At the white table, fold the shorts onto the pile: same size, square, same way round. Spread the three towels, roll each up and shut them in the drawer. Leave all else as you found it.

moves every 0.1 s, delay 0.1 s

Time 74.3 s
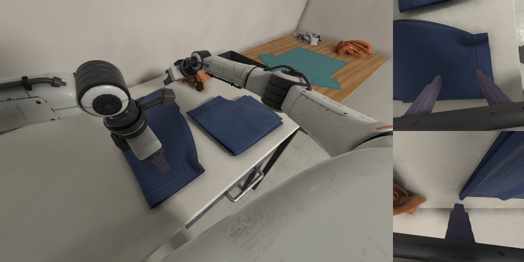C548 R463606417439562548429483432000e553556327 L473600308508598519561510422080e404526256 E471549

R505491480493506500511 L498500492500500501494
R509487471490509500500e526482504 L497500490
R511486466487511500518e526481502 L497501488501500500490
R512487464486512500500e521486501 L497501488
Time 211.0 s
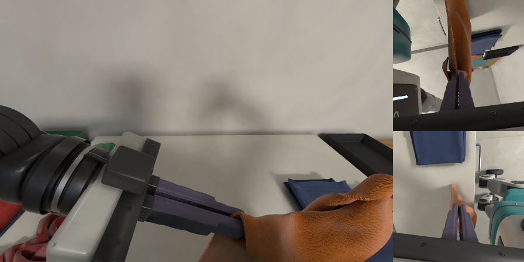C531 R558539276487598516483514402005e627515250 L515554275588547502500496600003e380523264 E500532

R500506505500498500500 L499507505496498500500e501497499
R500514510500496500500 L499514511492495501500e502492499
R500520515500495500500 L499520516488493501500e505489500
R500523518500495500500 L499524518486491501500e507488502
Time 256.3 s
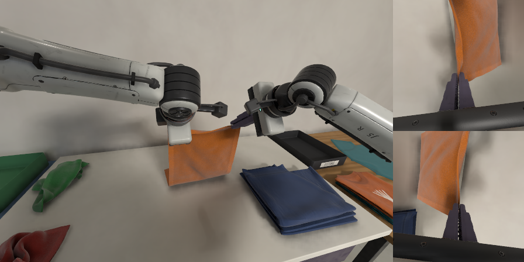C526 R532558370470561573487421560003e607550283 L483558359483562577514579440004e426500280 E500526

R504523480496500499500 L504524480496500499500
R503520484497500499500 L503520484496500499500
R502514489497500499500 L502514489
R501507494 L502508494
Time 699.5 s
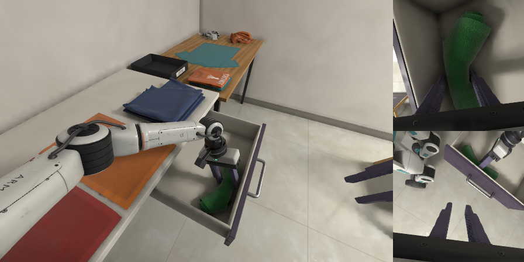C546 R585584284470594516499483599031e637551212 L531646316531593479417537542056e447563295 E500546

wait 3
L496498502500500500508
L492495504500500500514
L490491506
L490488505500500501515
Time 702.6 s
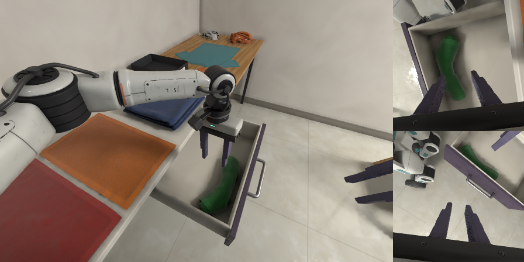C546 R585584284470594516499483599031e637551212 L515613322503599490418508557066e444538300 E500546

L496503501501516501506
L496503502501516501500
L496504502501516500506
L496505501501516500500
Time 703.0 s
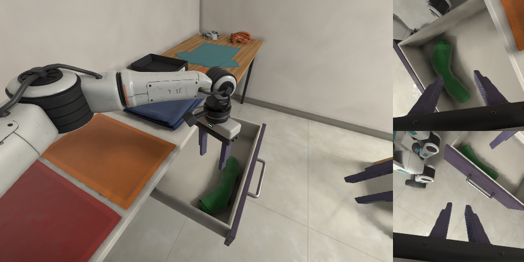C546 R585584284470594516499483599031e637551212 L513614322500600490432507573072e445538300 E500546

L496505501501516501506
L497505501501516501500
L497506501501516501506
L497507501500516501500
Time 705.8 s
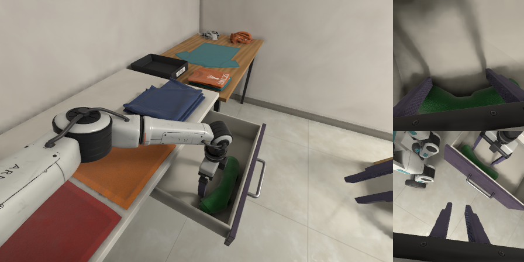C546 R585584284470594516499483599031e637551212 L513648322495600502545500590126e449555297 E500546

L511500494499500498500
L510500495
L510500495499500499500
L510500495499500498500
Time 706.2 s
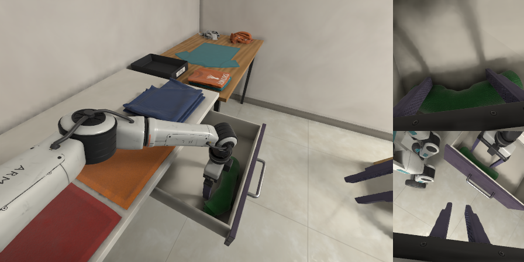C546 R585584284470594516499483599031e637551212 L518648320497600501545500589126e452556297 E500546

L509500495
L508500496500500499500
L506500497500500499500
L503500499
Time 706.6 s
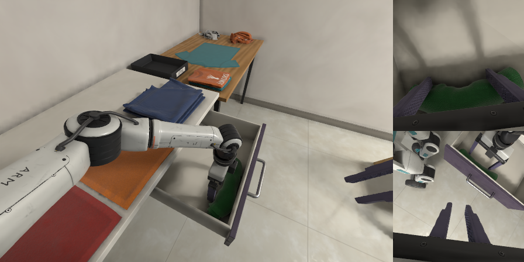C546 R585584284470594516499483599031e637551212 L521648318499600501545500589126e454556296 E500546

hold
hold
hold
L494494503
L489487506500501500490
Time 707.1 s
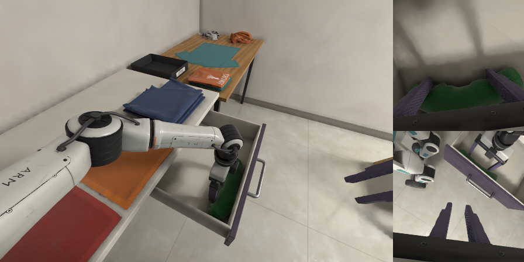C546 R585584284470594516499483599031e637551212 L522648318500600501545499589126e454556296 E500546

L488476506500504500490
L490468504500508501484
L492464504501509501500
L493465504501510501489
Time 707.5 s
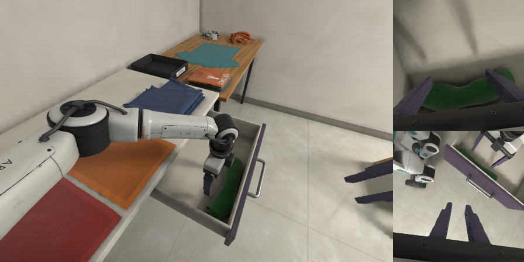C546 R585584284470594516499483599031e637551212 L518638320500600501550499586114e449551298 E500546

L493468504501512501500
L492473503501514502494
L492476503502516502500
L492477503502516502494
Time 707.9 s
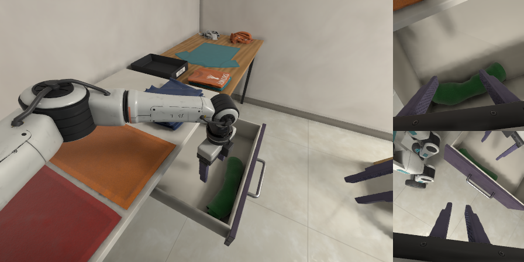C546 R585584284470594516499483599031e637551212 L514625321498600503565498576097e444542300 E500546

L491478502502516502500
L491479502502516502493
L491480502501516502500
L491481502501516501494
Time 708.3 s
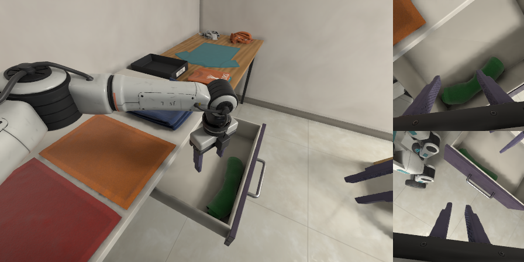C546 R585584284470594516499483599031e637551212 L510614323497600508583498555084e439535300 E500546

L490483503502516501500
L490483504502516502493
L490483504502516502500
L489484505502516502496
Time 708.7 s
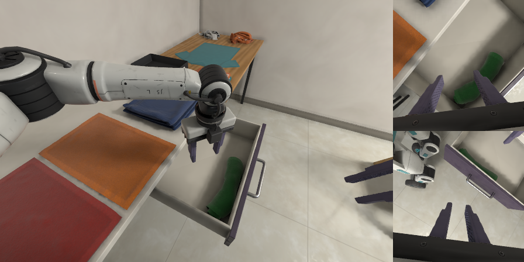C546 R585584284470594516499483599031e637551212 L506607324497599511593499536071e436531299 E500546

L487486506501516502500
L486486507501516502496
L485486507502516502500
L484486508502516501496
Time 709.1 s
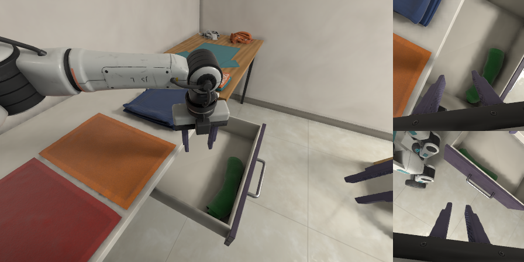C546 R585584284470594516499483599031e637551212 L501600326498599514599501512063e430527298 E500546

L483486509502516501500
L481487510502516502495e483492495
L479488511502516502500e482491494
L478488512501515502496
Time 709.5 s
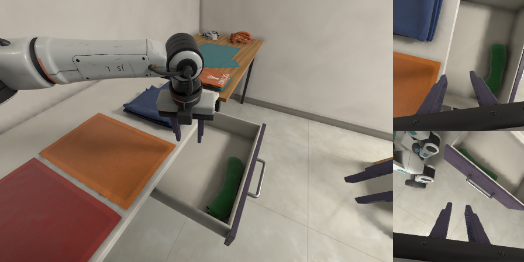C546 R585584284470594516499483599031e637551212 L492594331500598518599503484054e420523295 E500546

L477488512501516502500
L477488513502516502496
L476489514502516502500
L475490515502516501496
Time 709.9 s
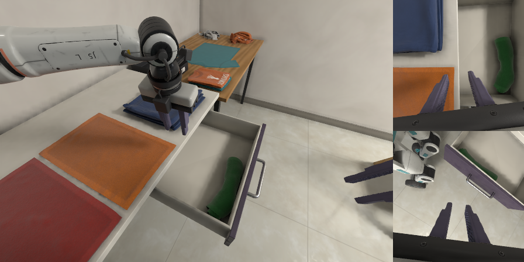C546 R585585284470594516499483599031e637551212 L484589335502598520593506464046e413523293 E500546

L474491515502516501500
L474492515502516502500
L479494513502513502500
L485496509501509501500
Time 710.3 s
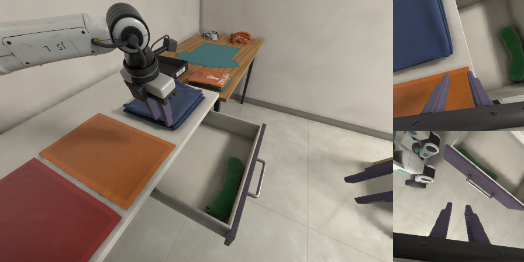C546 R585585284470594516499483599031e637551212 L473585342505598522582509443042e405523289 E500546

L492498505
L497499501500501500497
L500500500500500500497
L500500500501500501497
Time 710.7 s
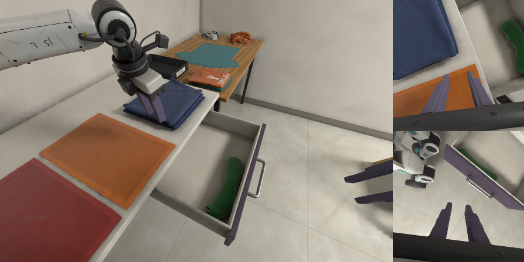C546 R585585284470594516499483599031e637551212 L468584344506597522577510436042e402523288 E500546

L500500500500500501497
L500500500500500500500
hold
hold
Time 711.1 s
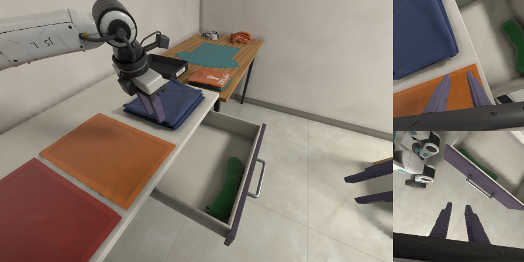C546 R585585284470594516499483599031e637551212 L468584344505597522577510436039e402523288 E500546

B500500503
B500500510
B499500520
B499500532
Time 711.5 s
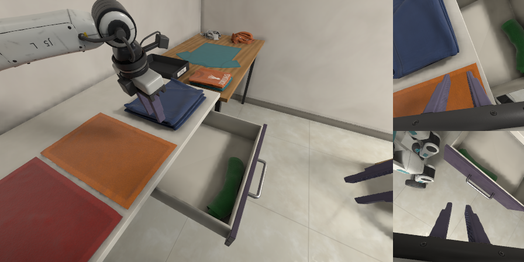C546 R585585284470594516499483599031e637551213 L468584344506597522577510436039e401523287 E500546

L499500499 B499500542
R499500501 B498500551
L499500500 B498500559
B498500566
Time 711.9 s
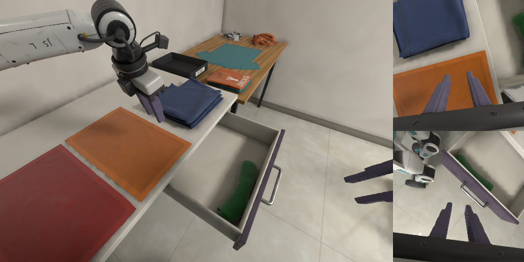C546 R585585284470594516499483599031e637551212 L468584344506597522577510437039e402523288 E500546

B498500572
B498500576
L499500500 B497500578
B497500579
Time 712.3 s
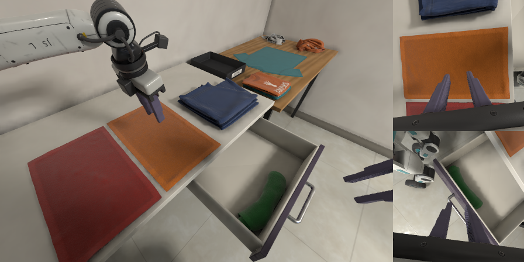C546 R585585284470594515499484599031e637551212 L468584344506597522577510437039e401523288 E500546

B497499578
B498499576
B498500572
B498500567
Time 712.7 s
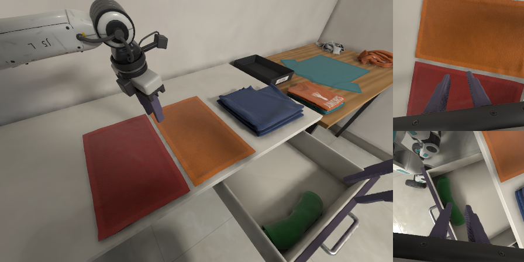C546 R585585284470594515499484599031e637551212 L468584344506597522577510437039e401523287 E500546

B498500560
B498500551
L501500500 B499500542
L501500500 B499500533
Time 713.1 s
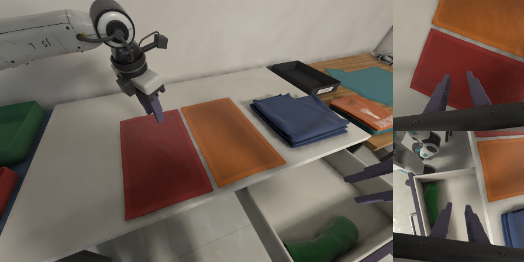C546 R585585284470594515499484599031e637551212 L468584344506597522577510436039e401523287 E500546

B500500523
R501500499 L501500500 B500500511
L502500500 B505500505
B518500506
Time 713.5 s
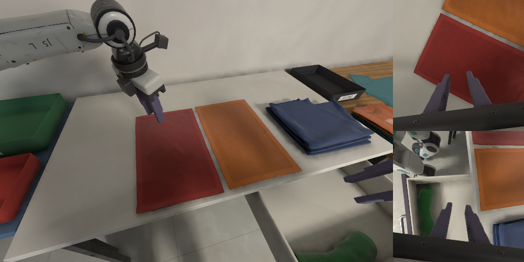C546 R585585284470594515499484599031e637551212 L468584344506597522577510436039e402523288 E500546

B531500510
B536500512
B528500510
B513500507
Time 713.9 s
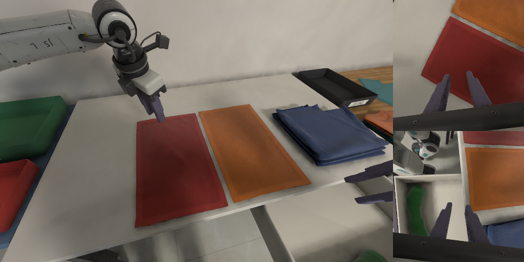C546 R585585284470594516499483599031e637551211 L468584344506597522577510437039e402523287 E500546

B506501513
B509501529
R499500502 L498501501 B515501546
B520501555
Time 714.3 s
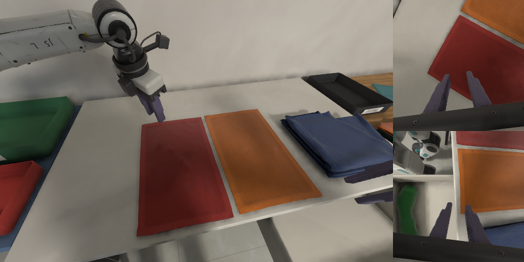C545 R585585284470594516499483599031e637551213 L468584344505597523577510437039e402523289 E500546

L499500500 B521501555
B517500546
B511500530
hold
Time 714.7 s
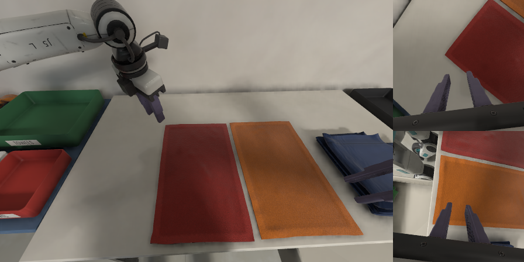C546 R585585284470594515499484599031e637551212 L468584344506597522577510436039e402523287 E500546

R501500498 L502499499
hold
L500500500
hold
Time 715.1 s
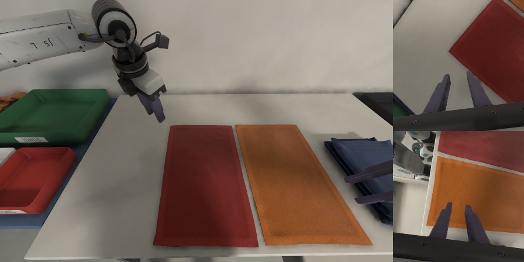C546 R585585284470594516499483599031e637551212 L468584344506597522577510436039e402523288 E500546

hold
hold
hold
L500500500500499500500
L500500500500498499500
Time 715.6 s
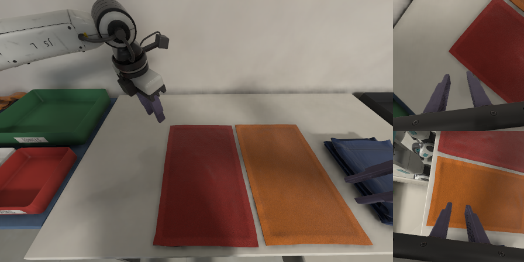C546 R585585284470594516499483599031e637551212 L468584344506597522577510436039e402523288 E500546

L501500500500496499500
L501501501499494499500
L501501501499493498500
L501501501499491497500
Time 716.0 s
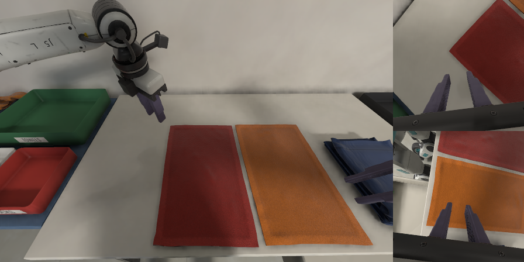C546 R585585284470594516499483599031e637551212 L468584344506597522580509441039e402523288 E500546

L501501501499488497500
L501501501499486497500
L502501501499485496500
L502501501498483496500
